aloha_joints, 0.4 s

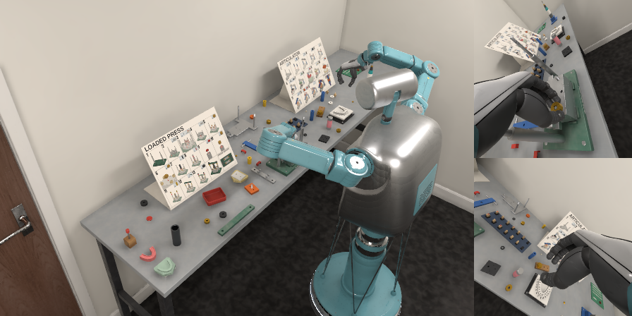R joints 133 81 -94 124 86 -85 43, 432 -350 297, 0 0 -100, 100 0 0, 29, tips 15 25 124, 23 69 125, 7 69 125. L joints 117 31 -124 113 84 -26 20, 454 44 88, 0 0 -100, -43 90 0, 16, tips 16 -32 124, 24 -63 125, 6 -64 125. Torso joints 288. Base. Camera -399 1394 1388, 51 -57 -64, -75 -66 0
[2.042, 0.550, -2.159, 1.966, 1.462, -0.461, 0.346, 0.17, 0.016, -0.032, 0.124, 0.024, -0.063, 0.125, 0.006, -0.064, 0.125, 2.321, 1.411, -1.637, 2.159, 1.508, -1.486, 0.749, 0.30, 0.015, 0.025, 0.124, 0.023, 0.069, 0.125, 0.007, 0.069, 0.125, 0.288, 0.000, 0.000, 0.000]

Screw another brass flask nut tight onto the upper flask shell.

[1.934, 0.579, -2.014, 2.074, 1.023, -0.739, 0.967, 0.22, 0.016, -0.030, 0.124, 0.024, -0.065, 0.125, 0.006, -0.067, 0.125, 2.321, 1.412, -1.637, 2.159, 1.508, -1.486, 0.748, 0.30, 0.015, 0.025, 0.124, 0.023, 0.069, 0.125, 0.007, 0.069, 0.125, 0.287, 0.000, 0.000, 0.000]
